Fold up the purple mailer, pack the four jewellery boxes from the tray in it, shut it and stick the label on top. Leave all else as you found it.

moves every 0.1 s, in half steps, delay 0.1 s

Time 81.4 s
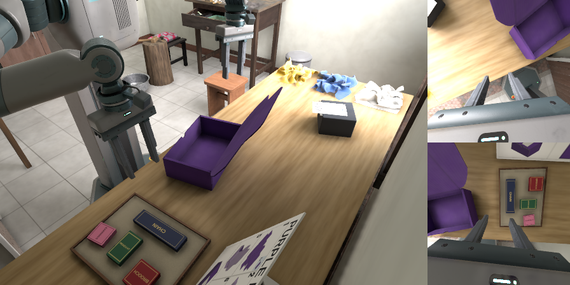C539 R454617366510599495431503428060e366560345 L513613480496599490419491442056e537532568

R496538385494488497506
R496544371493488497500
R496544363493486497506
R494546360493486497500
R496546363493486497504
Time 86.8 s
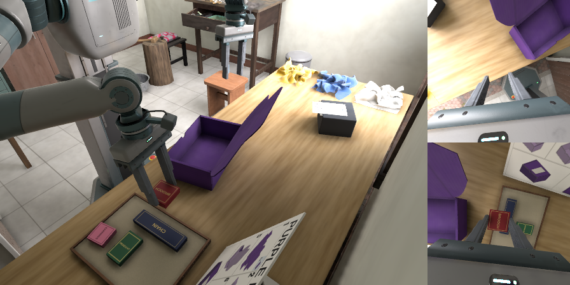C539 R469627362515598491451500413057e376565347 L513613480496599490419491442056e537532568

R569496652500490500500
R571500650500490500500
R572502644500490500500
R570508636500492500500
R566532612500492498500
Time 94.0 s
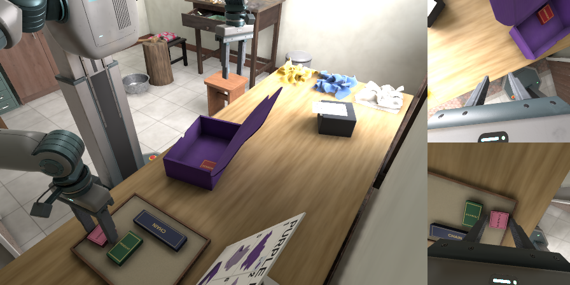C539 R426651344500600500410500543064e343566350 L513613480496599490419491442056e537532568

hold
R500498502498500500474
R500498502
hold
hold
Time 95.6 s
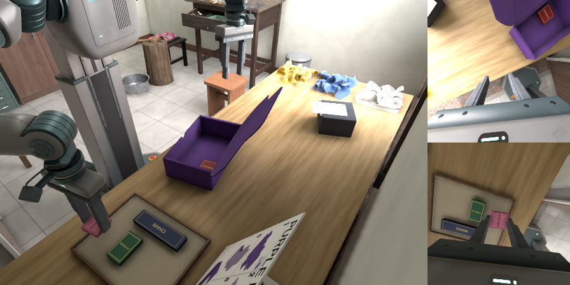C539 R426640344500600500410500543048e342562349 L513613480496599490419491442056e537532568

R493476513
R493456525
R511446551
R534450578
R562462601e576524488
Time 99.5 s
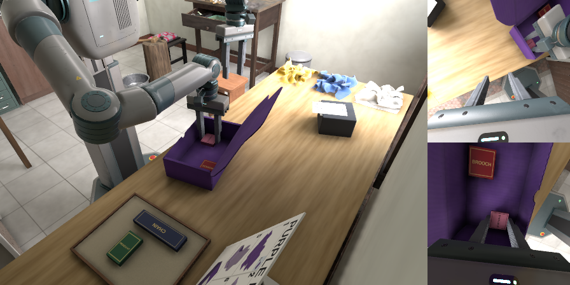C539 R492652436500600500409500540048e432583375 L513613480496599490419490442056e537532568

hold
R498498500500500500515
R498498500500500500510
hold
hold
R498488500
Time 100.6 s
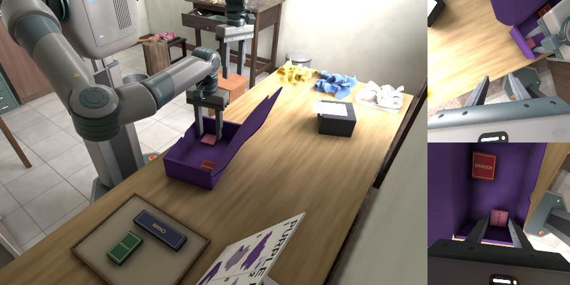C539 R492644436500600500409500540058e434578374 L513613480496599490419490442056e537532568

R480396466500502502500
R464420432500504502500
R448452400500506502500
R436476376500506500500
R433490363500506500500
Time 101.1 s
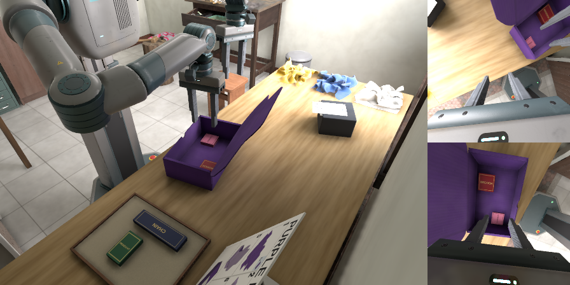C539 R486628425500600500409500542058e424569364 L514613480495599490419490442056e537532568

R429496358500506500500
R427498358500506502500
R427498358500508500500
R427502358500508500500
R427506358500508500500
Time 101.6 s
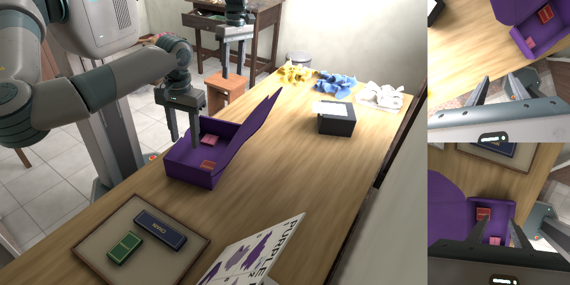C539 R473627397500600500411500546058e398565351 L513613480496599490419490442056e537532568

R425510359498506502503
R425514361498506502500
R423516361498506500500
R422518363500508500500
R420518363500508500500e402476491
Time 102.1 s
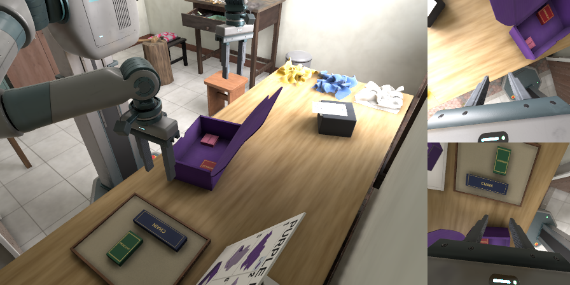C539 R458630369500600500414500550061e374562346 L513613480496599490419491442056e537532568

R422518363498508500500
R426522366498508500500
R435532373
R453542395498504500500
R476554424
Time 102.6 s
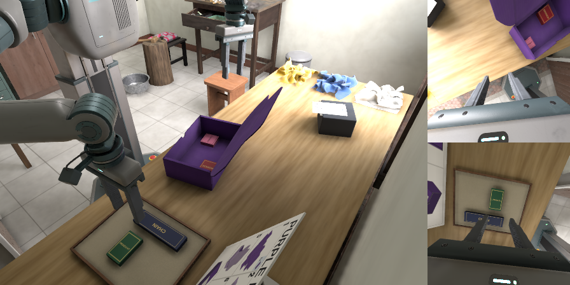C539 R443636340500600501416500555061e359559346 L513613480496599490419491442056e537532568

R493552454498502500500
hold
R501516494
R500502500
hold
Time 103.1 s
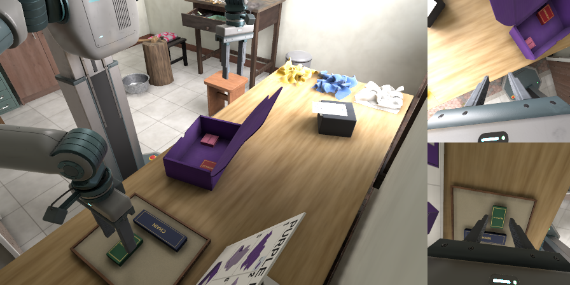C539 R442643334500600500417500555061e359561346 L513613480496599490419491442056e537532568

hold
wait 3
R501496504
hold
hold
hold
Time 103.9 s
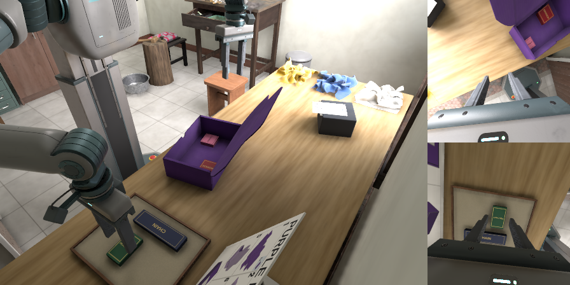C539 R443643335500600500417500555061e359561346 L513613480496599490419491442056e537532568

hold
R500516502
R502532500500500500497
R502542500500500500507
R500542500
R500532502
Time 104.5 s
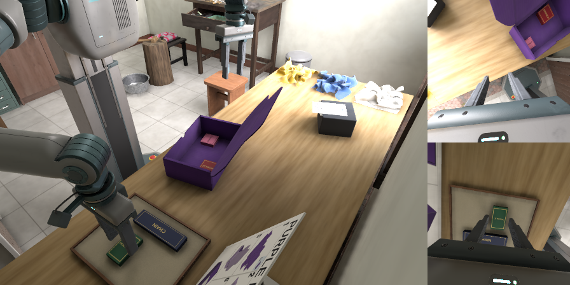C539 R443648334500600500417500556058e360564346 L513613480496599490419491442056e537532568

R500520502
hold
hold
hold
R498498502500500500474
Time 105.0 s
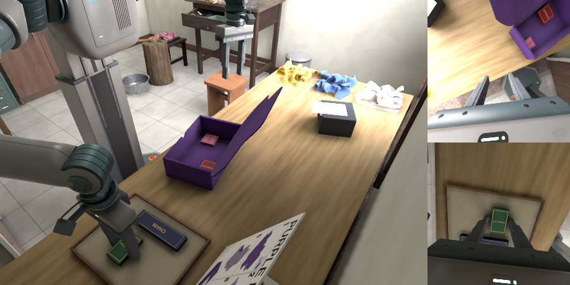C539 R443652334500600500417500555058e361565347 L513613480496599490419491442056e537532568

hold
hold
hold
R499494504
R499484504
R500468502
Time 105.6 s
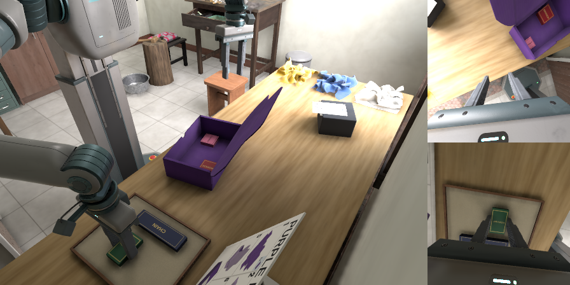C539 R443651334500600500417500555044e360565347 L513613480496599490419491442056e537532568

R500444502
R500428502
R500438502
hold
hold
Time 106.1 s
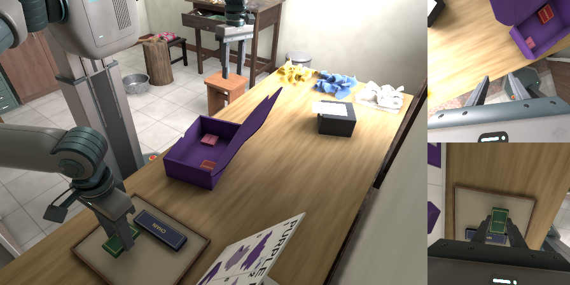C539 R443641334500600500417500555044e359561346 L513613480496599490419491442056e537532568

hold
hold
R494476511500496500500
R493456525500490500500
R508444552500474500500
R531446581500458500500
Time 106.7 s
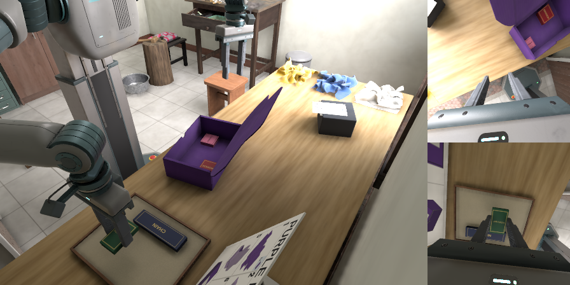C539 R442637336500600500415500553044e358559346 L513613480496599490419491442056e537532568

R559456605500442500500e562496496
R577466619500432502500
R586474624500426502500
R590476627500424500500
R591476629500422500500
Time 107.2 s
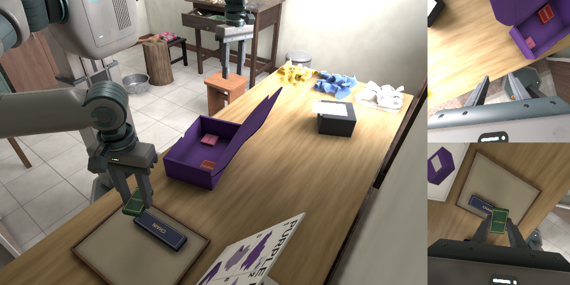C539 R455630357500600500401500514044e373560345 L513613480496599490419491442056e537532568

R589478631500422500500
R589484633500422500500
R587490633502422500500
R584498634502422500500
R582502634502422500500e632508546
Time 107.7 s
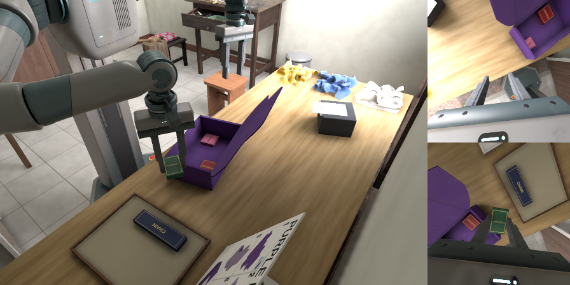C539 R473627382500600500408499461044e398562350 L513613480496599490419491442056e537532568

R582502636500420498500e631502552
R582504636500422498500e629504559
R579510629500424498500
R575522618500430498500
R565550588500446498500
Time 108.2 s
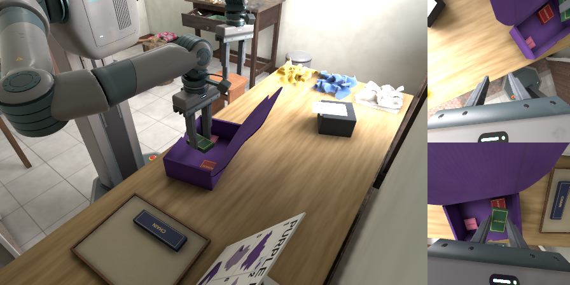C539 R490628409500600500441500419044e423564361 L513613480496599490419491442056e537532568

R548580558500464498500
R529598528500480498500
R514598511
R506582503
R500566500
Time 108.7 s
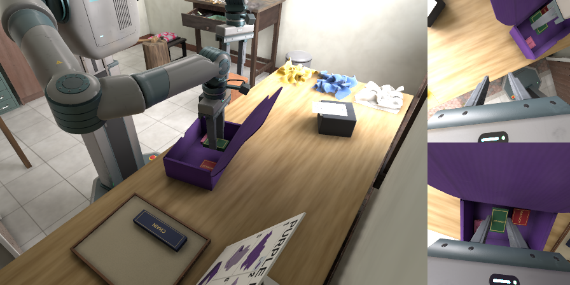C539 R498644418500600500459500409044e429572368 L513613480496599490419491442056e537532568

R498546500
R498530500
R500516500
hold
hold
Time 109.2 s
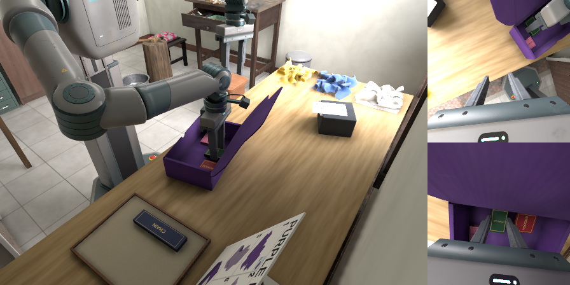C539 R498652418500600500460500408044e429575369 L513613480496599490419491442056e537532568

hold
hold
R498506502500500498514
R498506502500500498508
hold
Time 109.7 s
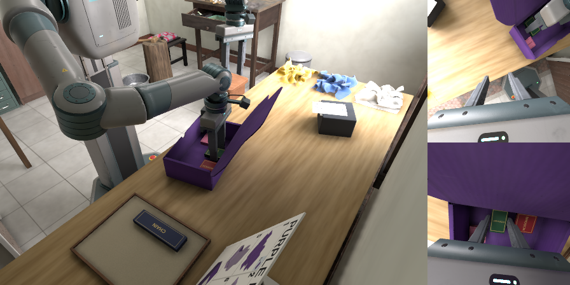C539 R498653418500600500460500408052e429576370 L513613480496599490419491442056e537532568

R498498500
R496486499
R498468500
R498444500
R498424502
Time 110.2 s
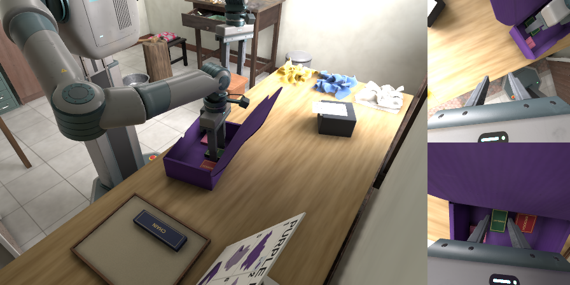C539 R498649418501600500460501408052e429574369 L513613480496599490419491442056e537532568

R491404496
R482388488500502502500
R466394463500504502500
R450420429500506502500
R435452394500506500500
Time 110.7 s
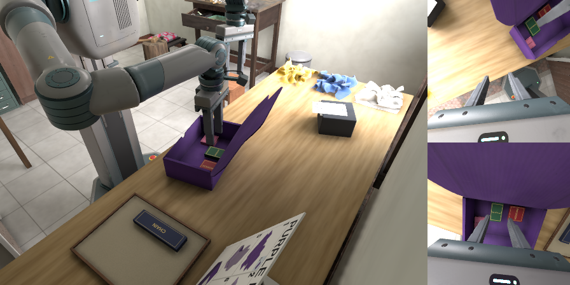C539 R494630413500600500458500409052e425564363 L513613480495599490419490442056e537532568

R427476370500508500500
R421490359500508500500
R420496354500508502500
R418500354500508502503
R420504354500510500500
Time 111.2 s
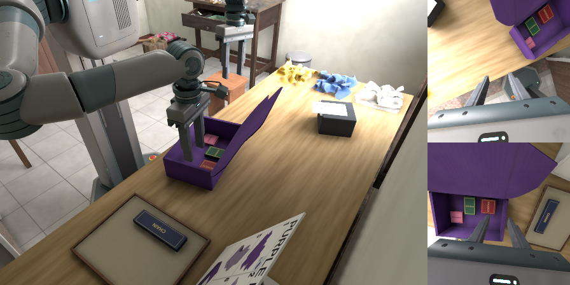C539 R480628386500600500454500411052e402560351 L513613480496599490419491442056e537532568

R420514354500512500500
R420524354498512500500
R423536359498514500504
R430546366498512500500
R448556388498510500500
